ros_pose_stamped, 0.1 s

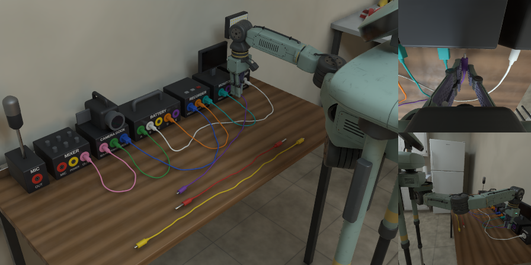R 821 -219 54, 0 0 -100, 3 -100 0, 12. Base. Camera -234 967 905, 61 -57 -55, -68 -73 0
pose: {position: {x: 0.8212, y: -0.2190, z: 0.0542}, orientation: {x: 1.000, y: 0.017, z: 0.000, w: 0.001}}
gripper: {position: 0.0124}
base: {forward: 0.0000, left: 0.0000, turn_left: 0.000}

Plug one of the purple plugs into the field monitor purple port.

pose: {position: {x: 0.8262, y: -0.2189, z: 0.0542}, orientation: {x: 1.000, y: 0.016, z: 0.000, w: 0.002}}
gripper: {position: 0.0000}
base: {forward: 0.0003, left: 0.0002, turn_left: 0.000}
